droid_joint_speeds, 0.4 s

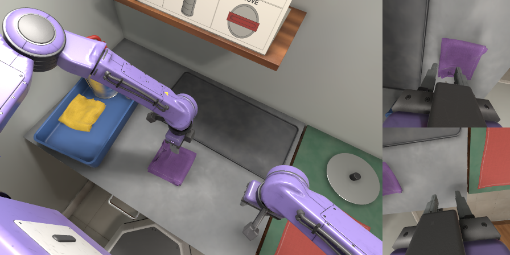R joints 106 55 55 124 -72 -79 84, 398 -196 162, 0 0 -100, 10 -99 0, 44. L joints 97 23 51 95 -66 -64 1, 462 96 79, -5 0 -100, -99 -11 5, 44. Torso joints 833. Base. Camera 219 -79 798, 40 22 -89, 55 -84 4

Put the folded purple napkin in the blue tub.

[0.01, 0.01, 0.00, 0.00, 0.00, 0.00, -0.01, 0.53, -0.01, -0.02, 0.00, -0.01, 0.00, 0.01, 0.00, 0.53, 0.000, 0.000, 0.000, 0.000]
